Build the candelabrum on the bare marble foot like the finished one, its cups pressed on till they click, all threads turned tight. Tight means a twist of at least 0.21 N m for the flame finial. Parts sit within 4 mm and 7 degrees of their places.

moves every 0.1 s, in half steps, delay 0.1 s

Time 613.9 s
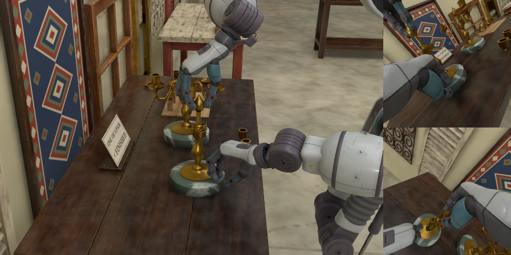C525 R507618547500600498400500502019t520538653i530578655m505577655e529561662 L525670535468592523573539444014t521459653i530424655m506425655e663622458

hold
hold
Rt506520494i499485495m501494497
Lm500505499
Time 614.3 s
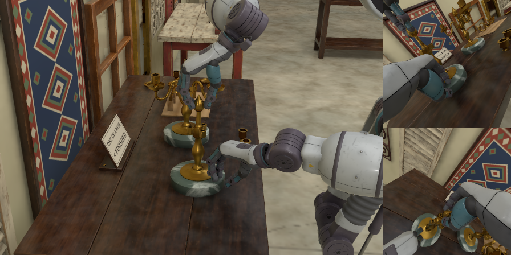C525 R507618547500600499401500510019t521538653i530578655m505577654e529562659 L525670535468592523573539444014t521459653i530424655m506425655e663622458

Rt503511497i500492497m500497498
Rt500501500i500499500m499500500
R500500500502478500500t500499500i500501500
R498500500502434500500m500501500e508468564 Lm500505500
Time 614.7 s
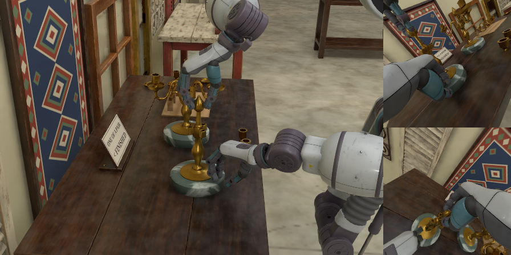C525 R507618547500600500400500510021t521537653i530579655m505578654e529562659 L525671535468592523573539444014t521459653i530424655m506425654e663622458

R498502502500400498500t500499500i500500499
R497500505498388498500t499499500i500501500m501501500e522452602
R497502505498392498500t499497500i500504500m500504500
R496500501498402498500m500504500
